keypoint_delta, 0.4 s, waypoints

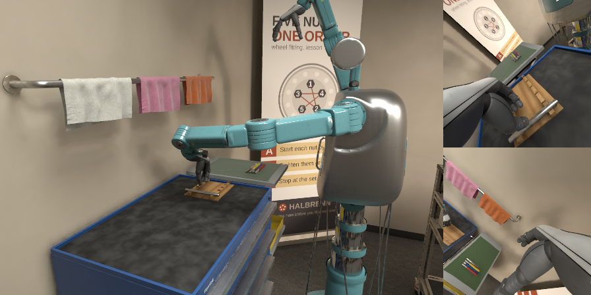R 297 -157 1382, 0 100 0, -89 0 46, 96, tips 15 -12 123, 21 106 124, 4 106 125. L -80 409 1087, 1 100 0, -39 1 -92, 22, tips 15 -28 124, 21 -65 125, 4 -65 126. Base. Camera 1439, 0 24 97, 100 1 0

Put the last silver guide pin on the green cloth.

R500500500 L496515496499500502498501493t500500500i500500500m500500500 B500500500
